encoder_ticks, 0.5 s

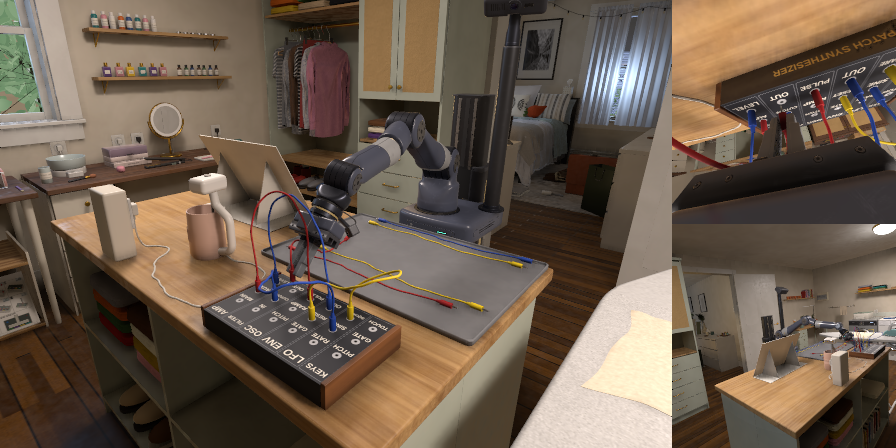R joints -10 71 25 -10 44 16, 864 116 89, 66 0 -75, 2 100 1, 10. Torso joints 459. Base. Camera 1377 697 470, -69 -63 -34, -67 74 -1
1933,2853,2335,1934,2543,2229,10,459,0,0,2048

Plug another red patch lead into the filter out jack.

1933,2868,2311,1937,2549,2226,0,459,0,0,2048
